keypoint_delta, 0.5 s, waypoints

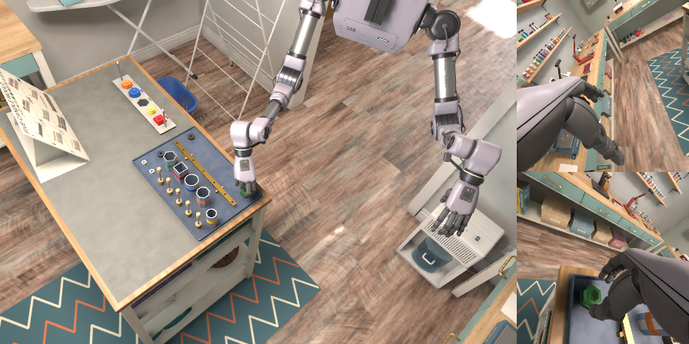R 72 1230 792, 0 100 0, 20 0 -98, 50, tips 15 14 124, 23 80 125, 5 80 125, -11 40 67, -27 38 59. L 657 1000 570, 0 100 0, 41 0 91, 96, tips 15 12 123, 26 -105 124, 5 -106 125, -16 -106 122, -40 -102 103. Base. Camera 1292, 7 82 57, 100 -9 0

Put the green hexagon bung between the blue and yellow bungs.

R499530499498500505501500496t500500500i500500500m500500500r500500499l500500499 L500500500 B500500500
